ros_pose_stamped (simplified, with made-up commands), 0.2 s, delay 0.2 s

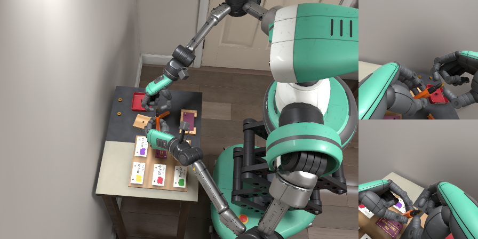R 499 -27 848, -12 47 -87, 96 27 1, 11, tips 17 29 106, 18 65 108, 6 43 74, -10 41 66, -21 39 59. L 498 0 821, 15 -87 -46, -98 -17 0, 10, tips 15 -31 126, 24 -57 126, 5 -56 126, -10 -43 57, -21 -39 54. Base. Camera 381 687 1988, 3 -52 -85, -99 -11 4
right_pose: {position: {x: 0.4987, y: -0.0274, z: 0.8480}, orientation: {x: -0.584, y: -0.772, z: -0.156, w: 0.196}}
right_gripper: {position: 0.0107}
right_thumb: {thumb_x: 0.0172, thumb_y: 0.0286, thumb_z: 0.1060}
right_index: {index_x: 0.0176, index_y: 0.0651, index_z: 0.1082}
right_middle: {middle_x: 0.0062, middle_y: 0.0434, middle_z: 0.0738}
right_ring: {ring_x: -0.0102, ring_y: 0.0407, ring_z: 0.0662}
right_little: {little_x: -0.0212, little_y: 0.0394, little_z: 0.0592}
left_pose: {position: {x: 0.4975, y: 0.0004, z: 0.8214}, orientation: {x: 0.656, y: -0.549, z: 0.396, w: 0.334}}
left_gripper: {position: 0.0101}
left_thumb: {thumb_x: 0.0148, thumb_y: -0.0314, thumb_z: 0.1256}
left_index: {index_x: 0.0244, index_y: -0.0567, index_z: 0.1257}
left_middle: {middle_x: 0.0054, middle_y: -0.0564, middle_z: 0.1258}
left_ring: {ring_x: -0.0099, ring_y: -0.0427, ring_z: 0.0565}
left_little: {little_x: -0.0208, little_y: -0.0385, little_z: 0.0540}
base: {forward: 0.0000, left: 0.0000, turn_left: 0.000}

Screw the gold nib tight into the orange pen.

right_pose: {position: {x: 0.5025, y: -0.0276, z: 0.8492}, orientation: {x: -0.360, y: -0.898, z: -0.207, w: 0.144}}
right_thumb: {thumb_x: 0.0171, thumb_y: 0.0285, thumb_z: 0.1060}
right_index: {index_x: 0.0176, index_y: 0.0650, index_z: 0.1081}
right_middle: {middle_x: 0.0061, middle_y: 0.0435, middle_z: 0.0739}
right_ring: {ring_x: -0.0103, ring_y: 0.0407, ring_z: 0.0658}
right_little: {little_x: -0.0215, little_y: 0.0394, little_z: 0.0585}
left_pose: {position: {x: 0.4974, y: 0.0005, z: 0.8209}, orientation: {x: 0.656, y: -0.549, z: 0.395, w: 0.334}}
left_gripper: {position: 0.0000}
left_thumb: {thumb_x: 0.0171, thumb_y: -0.0557, thumb_z: 0.1174}
left_index: {index_x: 0.0213, index_y: -0.0467, index_z: 0.1220}
left_middle: {middle_x: 0.0050, middle_y: -0.0443, middle_z: 0.1190}
left_ring: {ring_x: -0.0101, ring_y: -0.0421, ring_z: 0.0565}
left_little: {little_x: -0.0205, little_y: -0.0392, little_z: 0.0541}
base: {forward: 0.0000, left: -0.0001, turn_left: 0.000}
